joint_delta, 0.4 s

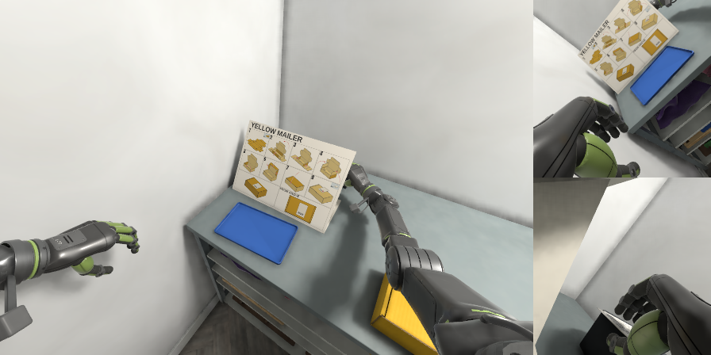R joints 39 26 16 30 118 -46 -114, 683 -453 80, 81 16 -56, 55 12 83, 26, tips 15 27 124, 21 67 125, 4 68 125, -12 68 121, -27 70 109. L joints 12 35 11 132 66 -93 -22, 398 241 201, 22 -4 -97, -63 76 -17, 42, tips 15 -19 125, 21 -75 125, 4 -76 125, -12 -76 122, -28 -78 109. Torso joints 448. Base. Head -13 40. Camera 105 -20 626, 74 -17 -65, -22 -97 0

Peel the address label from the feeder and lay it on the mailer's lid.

R515502501476500494489499t500500500i500500500m500500500r500500500l500500500 L500500500500500500500501t500500500i500500500m500500500r500500500l500500500 B500500500 E500501
